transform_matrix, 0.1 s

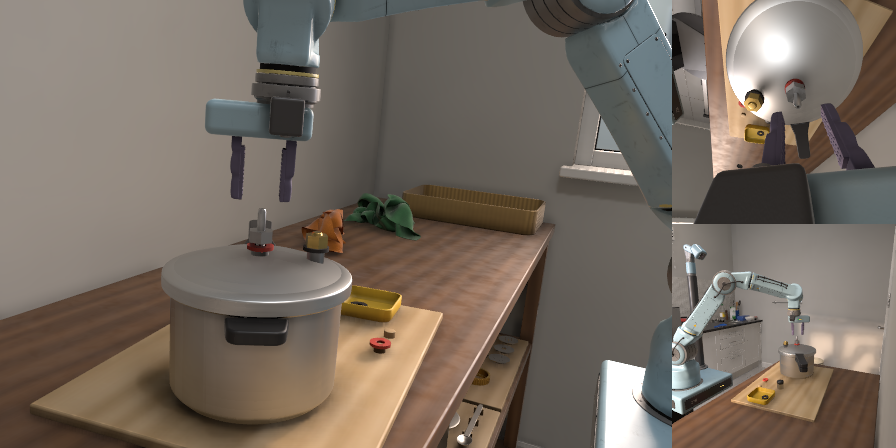R 527 310 235, 1 0 -100, 84 54 1, 37. Camera 220 852 335, 40 -89 -21, -90 -42 8
matrix: -0.545 0.839 0.010 0.527 0.839 0.545 0.002 0.310 -0.004 0.010 -1.000 0.235; gripper: 0.037

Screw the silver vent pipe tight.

matrix: -0.537 0.843 0.010 0.527 0.843 0.537 0.002 0.311 -0.004 0.010 -1.000 0.230
